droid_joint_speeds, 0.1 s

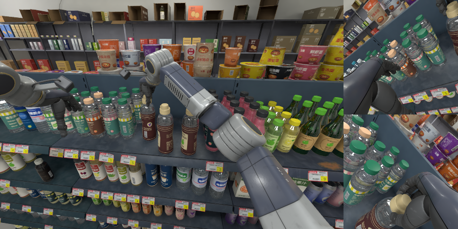R joints -2 102 -57 37 53 -72 20, 722 13 210, 20 6 -98, 94 26 21, 35, tips 15 21 124, 21 70 125, 4 71 125, -12 64 122, -28 90 109. L joints 50 98 -50 91 67 -91 35, 566 250 223, 21 0 -98, -98 0 -21, 96, tips 15 12 123, 21 -106 124, 4 -106 125, -13 -107 122, -28 -104 102. Torso joints 820. Camera 127 -12 458, 87 -13 -48, -15 -99 0

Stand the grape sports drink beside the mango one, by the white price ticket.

[0.09, 0.02, 0.02, 0.37, -0.03, -0.22, 0.23, 0.80, 0.000, 0.020, -0.010, -0.004, -0.015, -0.001, 0.007, -0.015, 0.000, 0.000, 0.000, 0.000, -0.001, -0.012, -0.001, 0.00, 0.00, 0.00, 0.01, 0.00, 0.00, 0.01, 0.00, 0.000, 0.000, 0.000, 0.000, 0.000, 0.000, 0.000, 0.000, 0.000, 0.000, 0.000, 0.000, 0.000, 0.000, 0.000, 0.000]
